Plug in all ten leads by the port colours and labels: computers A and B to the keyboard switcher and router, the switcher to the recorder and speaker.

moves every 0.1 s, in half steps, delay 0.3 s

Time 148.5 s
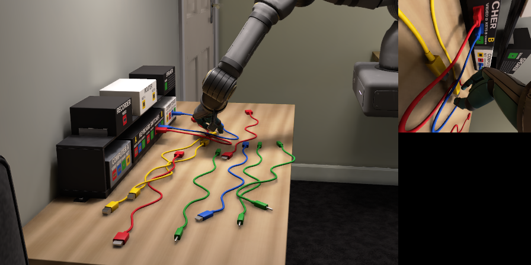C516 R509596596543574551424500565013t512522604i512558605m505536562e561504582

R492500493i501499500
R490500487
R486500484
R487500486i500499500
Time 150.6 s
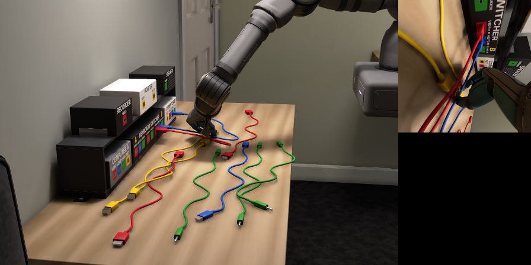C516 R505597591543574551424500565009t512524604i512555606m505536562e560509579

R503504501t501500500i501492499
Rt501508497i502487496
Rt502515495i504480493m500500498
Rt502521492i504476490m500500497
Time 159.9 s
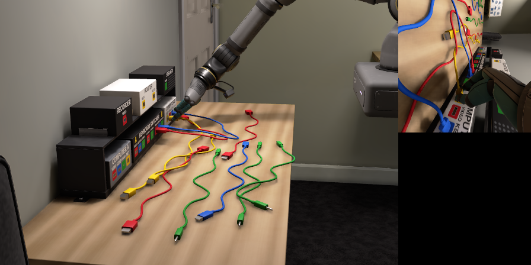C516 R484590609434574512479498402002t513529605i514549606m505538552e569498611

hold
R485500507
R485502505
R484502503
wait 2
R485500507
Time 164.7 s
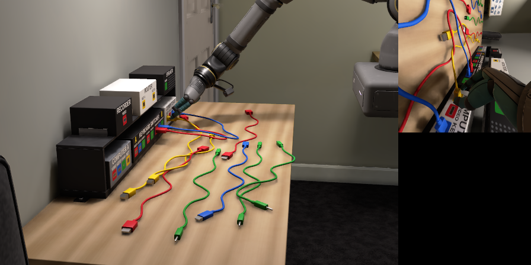C516 R484588608433573513479498402012t513522604i513557605m505536562e570496610

R521480537499540498500
R509496544499544498500
R507500545501544497500
R507502545501546497500
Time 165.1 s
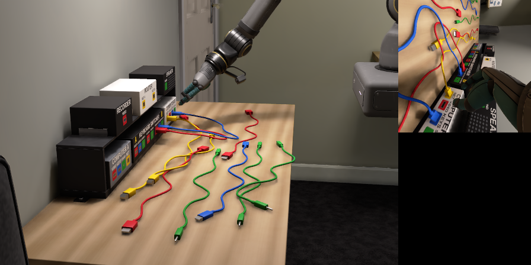C516 R490579610435573519470498405016t513519604i513559605m505536562e576483611

R505500544502546499500
R501502546500546500500
R497500547500546500500
R489500549499546498500
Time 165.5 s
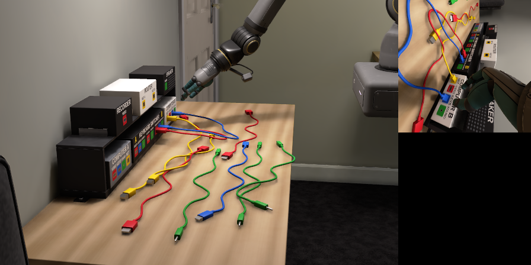C516 R492578619445574538442499419016t513519604i513560605m505536562e579480611

R485500549501544497500
R479508547502540499500
R481514540502536499500
R487518525500524500500
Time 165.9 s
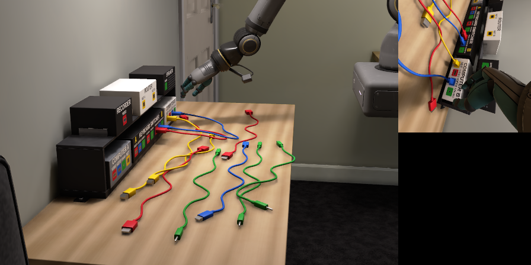C516 R493578628458574552421499438016t513519604i513560605m505536562e576479606

R494516511
hold
hold
hold
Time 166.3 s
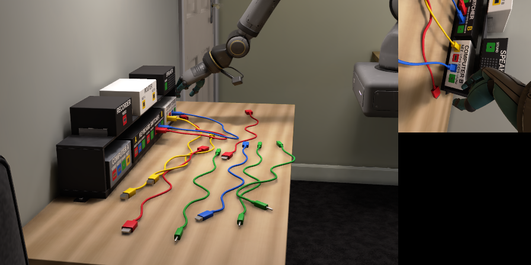C516 R490581636472575560410500457016t513519604i513560605m505536562e571483600

R501510502500498500500
R500524504500496500500
R500546509500490500500
R498560510500486500500
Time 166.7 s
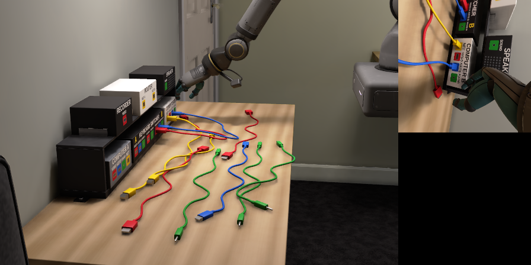C516 R490582636472574561409500459016t513519604i513560605m505536562e570484599

R500566509500486500500
R501558506
R501542502
R501524502500498500500
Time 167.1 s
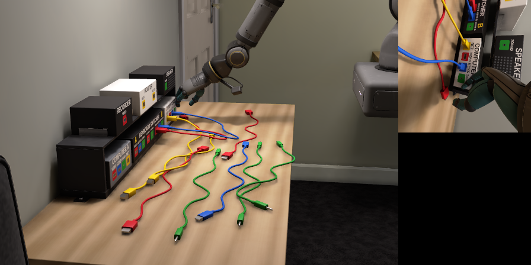C516 R489589637470574559411500454016t513519604i513559605m505536562e569490603

hold
hold
R501504502500500500500
Rt500501500
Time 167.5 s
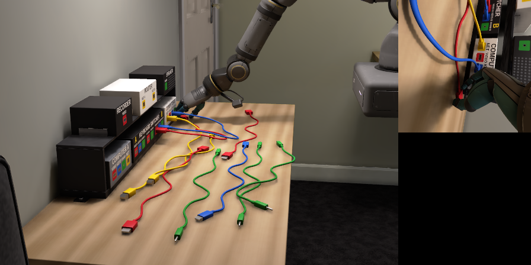C516 R489597638467574558413500451016t513519604i513559605m505536562e568497606

hold
Rt501503500i500498500
Rt501505500i500496500
hold
Rt501505500i501495500
R501504502t501504500i501494500
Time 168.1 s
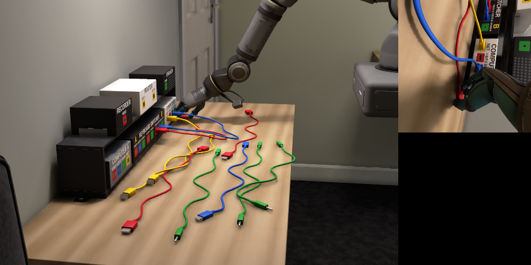C516 R489597638466574558413500450015t512520604i512559605m505536562e568497606

Rt501504500
Rt501504500i501493500
Rt501505500i501492499
Rt501503499i501494498
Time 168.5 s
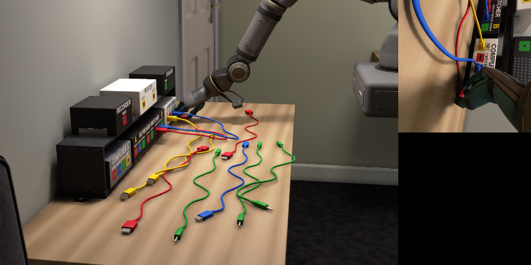C516 R489597638466574558413500450010t512524604i512556606m505536562e568497606

Rt501509497i502488496m500500498
Rt502515495i503482494m500500497
Rt502518494i503481493
Rm500500497
Rm500500497
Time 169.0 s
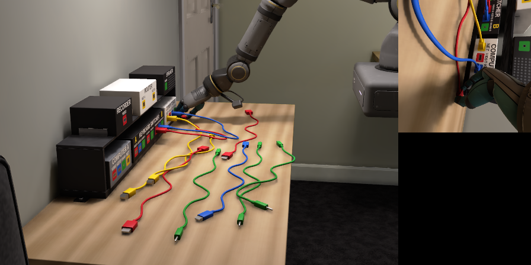C516 R489597638466574558413500450007t512526604i513554606m505536562e568497606

hold
Rm500500497
hold
hold
R503498501m500500498
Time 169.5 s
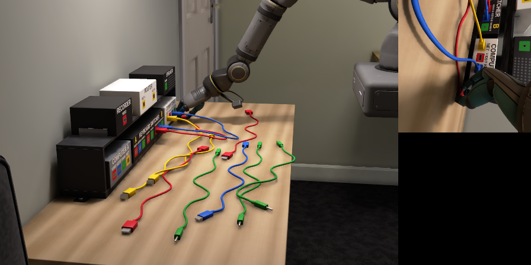C516 R489597638466574558413500450006t512527604i513553606m506536557e568497606

R503490501
R503472501
R505452502t502512496i502487496m500501498
R526440504500496500500t501507498i501491498
R551440506500492500500
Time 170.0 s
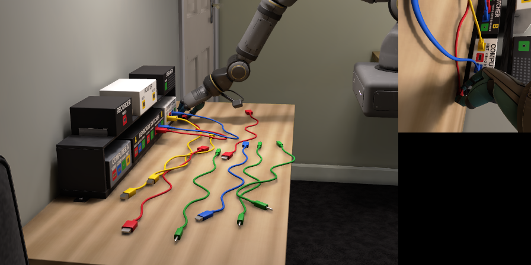C516 R489597638467574558413500450006t512527604i513553605m506537554e568496606

R585460508500486500500t501508498e552436533
R607484509500482500500t502510497i502489497e556448541
R623500510500478500500t501512497i502487496e554462541
R621506506500476500500t501514496i502486495
